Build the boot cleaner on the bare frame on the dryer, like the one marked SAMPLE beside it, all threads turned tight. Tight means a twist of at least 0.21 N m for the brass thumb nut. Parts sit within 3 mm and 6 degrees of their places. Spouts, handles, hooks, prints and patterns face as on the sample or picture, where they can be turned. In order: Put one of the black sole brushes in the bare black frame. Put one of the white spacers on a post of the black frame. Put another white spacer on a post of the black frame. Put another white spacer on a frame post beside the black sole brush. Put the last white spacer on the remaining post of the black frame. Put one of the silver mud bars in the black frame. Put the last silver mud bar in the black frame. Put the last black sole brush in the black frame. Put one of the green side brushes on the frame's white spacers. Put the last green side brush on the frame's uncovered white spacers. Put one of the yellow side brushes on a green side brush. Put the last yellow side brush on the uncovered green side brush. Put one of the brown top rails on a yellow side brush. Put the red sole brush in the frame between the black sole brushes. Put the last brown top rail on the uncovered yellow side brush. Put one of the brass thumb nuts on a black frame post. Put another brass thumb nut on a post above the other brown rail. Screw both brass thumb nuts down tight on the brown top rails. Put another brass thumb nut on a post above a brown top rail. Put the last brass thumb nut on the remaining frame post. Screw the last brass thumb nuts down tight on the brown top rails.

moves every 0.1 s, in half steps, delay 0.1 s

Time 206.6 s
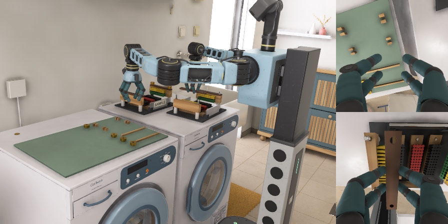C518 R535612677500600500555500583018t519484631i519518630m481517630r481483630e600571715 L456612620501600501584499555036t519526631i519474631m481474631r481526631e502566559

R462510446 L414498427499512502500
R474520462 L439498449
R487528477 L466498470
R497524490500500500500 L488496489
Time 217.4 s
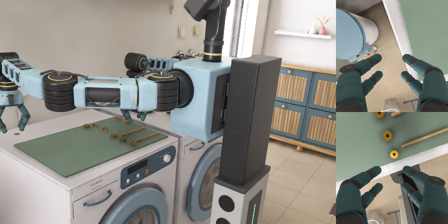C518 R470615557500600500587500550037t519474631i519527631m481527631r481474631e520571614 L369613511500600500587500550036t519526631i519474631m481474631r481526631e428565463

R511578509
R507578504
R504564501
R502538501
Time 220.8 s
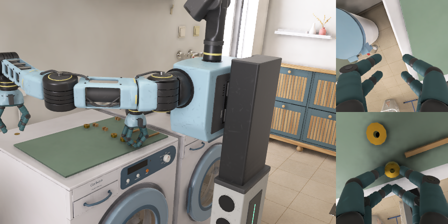C518 R471642558500600500587499549020t519482630i519519631m481505626r481494626e523582614 L369613512500600500587500550036t519526631i519474631m481474631r481526631e428565463

R503414503
R505396517500494500500i500477490
R505388538500488500500
R507392567500476500500
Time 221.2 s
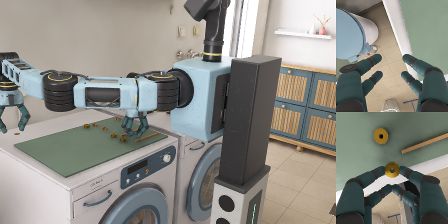C518 R471628559500600500586500550020t519482630i519519631m481505626r481494626e523576616 L369613511500600500587500550036t519526631i519474631m481474631r481526631e428565463

R508404591500468500500 L505498503
R510428614500460500500
R510450628500456500500
R510472635500452500500
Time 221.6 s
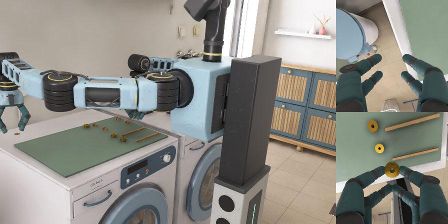C518 R472613577500600500574500567020t519482630i519519631m481505626r481494626e532569624 L369613512500600500587500550036t519526631i519474631m481474631r481526631e428565463

R511486638502452499500
R511496640502450499500 L502498501
R511498640502450499500
R511500640500450500500 L505496503
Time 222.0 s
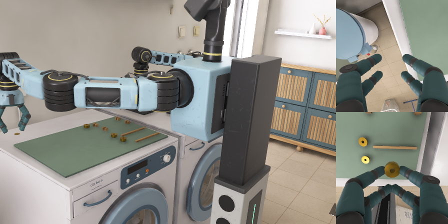C518 R473612599500600500553500585020t519482630i519519631m481505626r481494626e543568629 L369613512500600500587500550036t519526631i519474631m481474631r481526631e428565463

R511500640500452500500
R511500638502452501500
R511498632502454501500 L502498501
R509498610502460501500
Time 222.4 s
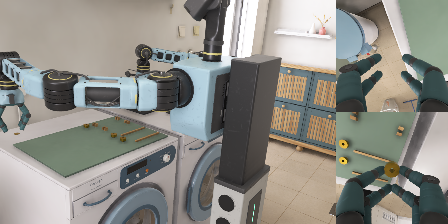C518 R474612619500600499532501595020t519482630i519519631m481505626r481494626e549568632 L369612512500600500587500550036t519526631i519474631m481474631r481526631e428565463

R507498581502466499500
R505500546502460499500
R504498520502444501500 L504498499
R502498506501418502500
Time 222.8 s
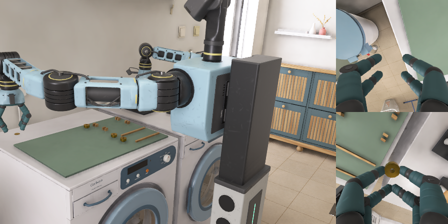C518 R475612632500600500511500599020t519482630i519519631m481505626r481494626e551567632 L369612513500600500587500550036t519526631i519474631m481474631r481526631e428565463

R502498499501398502500
R502498499500384500500
R502500499500378500500
R502500499500376500500
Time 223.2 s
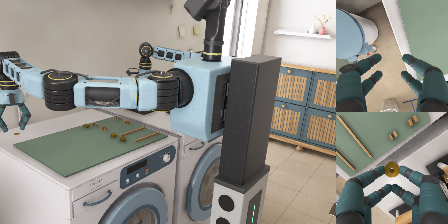C518 R475612632500600500457500590020t519482630i519519631m481505626r481494626e551567632 L369612513500600500587500550036t519526631i519474631m481474631r481526631e428565463

R502500499500378500500
R504498499500390500500
R504498499500410500500
R502498499500440500500
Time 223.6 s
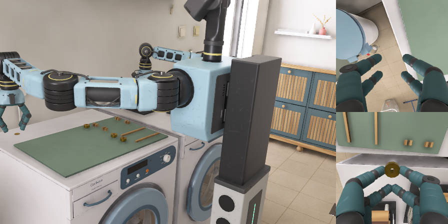C518 R475612632500600500411500545020t519482630i519519631m481505626r481494626e551567632 L369612513500600500587500550036t519526631i519474631m481474631r481526631e428565463

hold
hold
hold
hold
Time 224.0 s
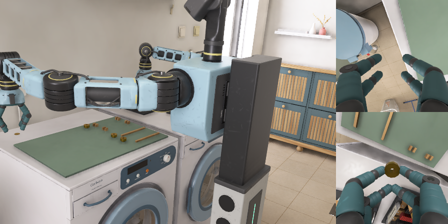C518 R474612632500600500404500527020t519482630i519519631m481505626r481494626e551567632 L369612513500600500587500550036t519526631i519474631m481474631r481526631e428565463

hold
hold
hold
R503500497 L501500498
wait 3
L504498499 B500499499
